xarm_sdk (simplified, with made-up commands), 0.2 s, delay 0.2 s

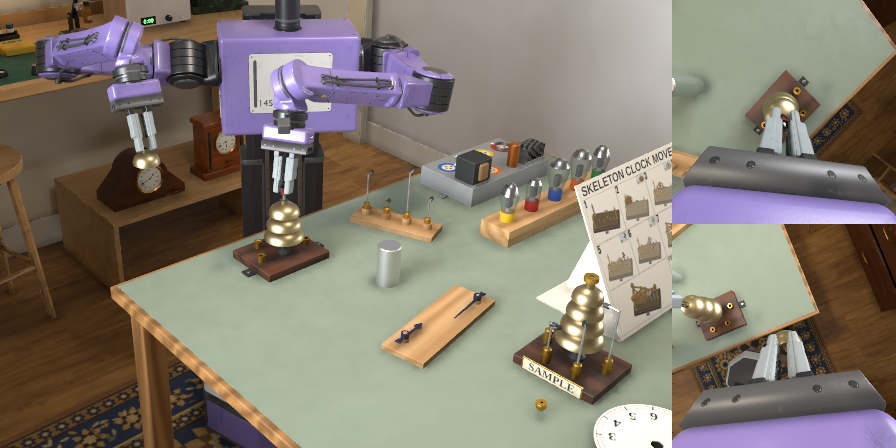R 479 -324 256, 42 15 -89, 34 -94 0, 15. L 524 -57 173, 26 -12 -96, -42 -91 0, 12. Base. Camera 2053 -203 917, -87 15 -47, 15 99 3
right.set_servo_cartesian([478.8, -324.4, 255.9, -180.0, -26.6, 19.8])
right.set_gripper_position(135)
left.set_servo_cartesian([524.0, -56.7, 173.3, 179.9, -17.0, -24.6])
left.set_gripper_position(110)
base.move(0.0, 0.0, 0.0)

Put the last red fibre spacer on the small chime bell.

right.set_servo_cartesian([478.7, -324.2, 256.3, -180.1, -26.6, 19.8])
right.set_gripper_position(3)
left.set_servo_cartesian([524.2, -56.8, 160.5, 180.0, -17.0, -25.2])
left.set_gripper_position(0)
